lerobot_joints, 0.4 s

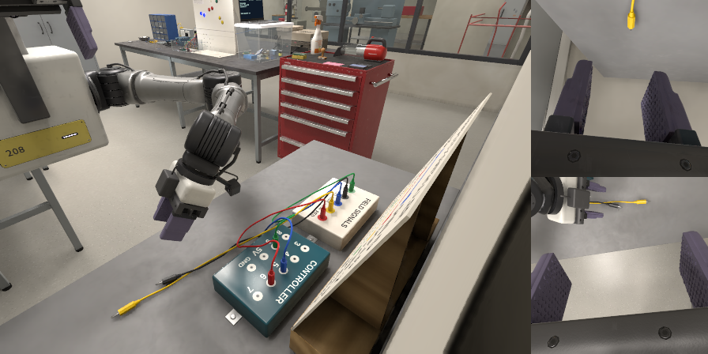R joints 124 14 -81 81 -83 102 -111, 521 -11 429, 42 0 -91, 0 -100 0, 94. L joints 93 27 -89 76 122 -75 118, 595 55 146, -17 -55 -82, 95 -31 0, 44. Torso joints 254. Camera 961 -95 481, -56 62 -55, 75 67 0
{"right_j1.pos": 123.6, "right_j2.pos": 14.0, "right_j3.pos": -81.2, "right_j4.pos": 81.2, "right_j5.pos": -83.2, "right_j6.pos": 102.0, "right_j7.pos": -111.4, "right_grip.pos": 100, "left_j1.pos": 92.9, "left_j2.pos": 26.7, "left_j3.pos": -89.0, "left_j4.pos": 75.7, "left_j5.pos": 122.5, "left_j6.pos": -75.1, "left_j7.pos": 117.6, "left_grip.pos": 47, "t1.pos": 253.8}

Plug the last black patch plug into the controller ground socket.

{"right_j1.pos": 123.6, "right_j2.pos": 14.0, "right_j3.pos": -81.2, "right_j4.pos": 81.2, "right_j5.pos": -83.3, "right_j6.pos": 102.0, "right_j7.pos": -111.5, "right_grip.pos": 100, "left_j1.pos": 77.7, "left_j2.pos": 34.8, "left_j3.pos": -82.0, "left_j4.pos": 85.6, "left_j5.pos": 126.3, "left_j6.pos": -51.6, "left_j7.pos": 120.8, "left_grip.pos": 47, "t1.pos": 253.9}
